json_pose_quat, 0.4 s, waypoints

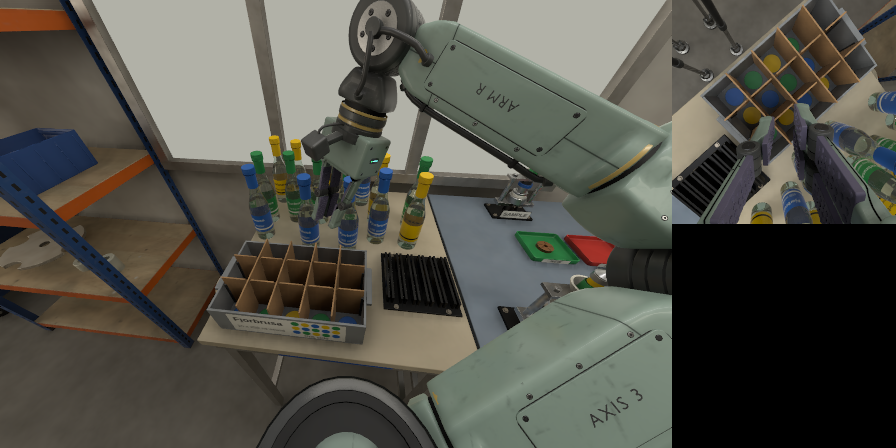R 538 50 259, -10 27 -96, 66 74 14, 18. Base. Head 6 42. Camera 239 9 507, 74 8 -67, 11 -99 0
{"arm": {"position": [0.538, 0.050, 0.259], "rotation": [0.093, -0.347, -0.927, -0.108], "gripper": 0.018}, "base": [0.000, 0.000, 0.000], "head": [0.106, 0.735]}

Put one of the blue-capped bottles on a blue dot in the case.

{"arm": {"position": [0.610, 0.092, 0.284], "rotation": [0.154, -0.559, -0.795, -0.177], "gripper": 0.046}, "head": [0.104, 0.734]}
